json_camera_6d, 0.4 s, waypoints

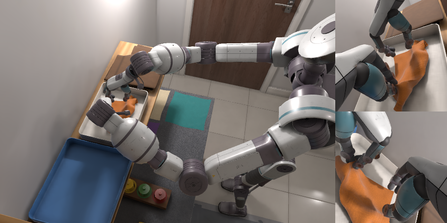R -238 -64 1415, -5 58 81, -100 -3 -5, 40, tips 21 28 153, 30 88 155, 6 88 155. L -271 33 1337, -4 56 83, 28 80 -53, 0, tips 21 -47 153, 30 -63 154, 6 -60 154. Base. Camera 1522, 4 -58 -82
{"right": {"position": [-0.238, -0.064, 1.415], "rotation": [0.005, 0.815, -0.579, -0.999, -0.027, -0.047], "gripper": 0.040, "thumb": [0.021, 0.028, 0.153], "index": [0.030, 0.088, 0.155], "middle": [0.006, 0.088, 0.155]}, "left": {"position": [-0.271, 0.033, 1.337], "rotation": [0.959, -0.207, 0.193, 0.279, 0.800, -0.530], "gripper": 0.000, "thumb": [0.021, -0.047, 0.153], "index": [0.030, -0.063, 0.154], "middle": [0.006, -0.060, 0.154]}, "base": [0.000, 0.000, 0.000]}

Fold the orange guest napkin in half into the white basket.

{"right": {"position": [-0.247, -0.055, 1.424], "rotation": [0.005, 0.815, -0.579, -0.999, -0.027, -0.047], "gripper": 0.040, "thumb": [0.021, 0.028, 0.153], "index": [0.030, 0.088, 0.155], "middle": [0.006, 0.088, 0.155]}, "left": {"position": [-0.271, 0.033, 1.337], "rotation": [0.959, -0.207, 0.193, 0.280, 0.800, -0.530], "gripper": 0.000, "thumb": [0.025, -0.078, 0.140], "index": [0.029, -0.044, 0.146], "middle": [0.007, -0.050, 0.149]}, "base": [0.000, 0.000, 0.000]}
